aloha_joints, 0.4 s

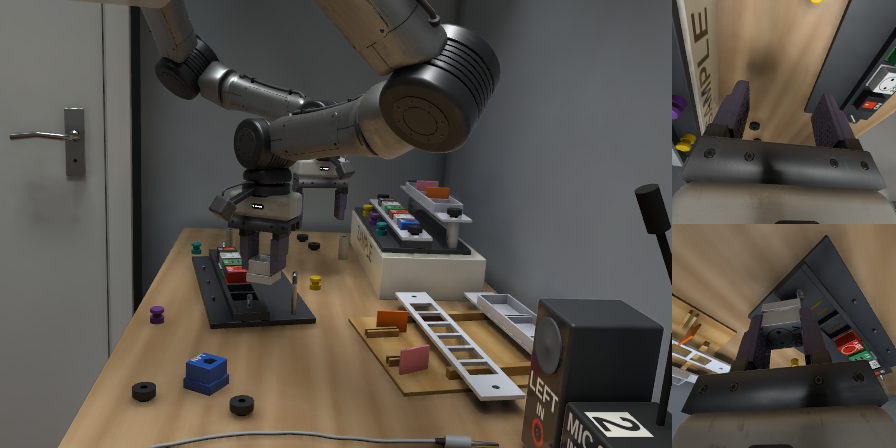R joints 51 8 -115 107 42 -79 -118, 217 35 101, 0 0 -100, -78 62 0, 34. L joints 25 50 -60 108 47 -79 -43, 381 271 124, 0 0 -100, -100 8 0, 69. Torso joints 553. Camera -14 -864 362, 35 91 -21, 94 -34 6
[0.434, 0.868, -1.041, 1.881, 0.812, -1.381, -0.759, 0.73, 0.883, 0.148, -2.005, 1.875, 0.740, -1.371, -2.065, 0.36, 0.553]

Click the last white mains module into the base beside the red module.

[0.434, 0.867, -1.041, 1.882, 0.812, -1.380, -0.758, 0.73, 0.925, -0.130, -2.096, 1.622, 0.870, -1.262, -2.549, 0.01, 0.553]
